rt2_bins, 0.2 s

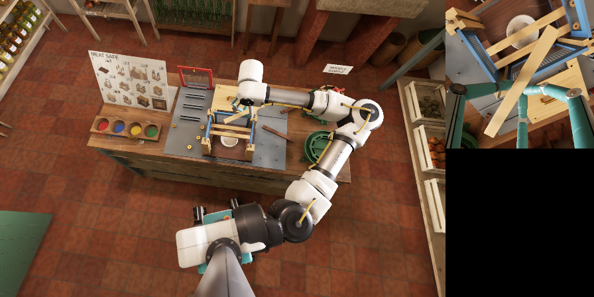R 523 -220 245, 11 -5 -99, 97 20 10, 14, tips 0 -19 199, 5 9 196, -5 9 196. Base. Camera 54 -21 1072, 35 -7 -93, -21 -98 0

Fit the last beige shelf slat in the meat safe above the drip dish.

0 103 156 118 133 121 82 255 128 126 128 130 130 129 126 129 129 128 128 128
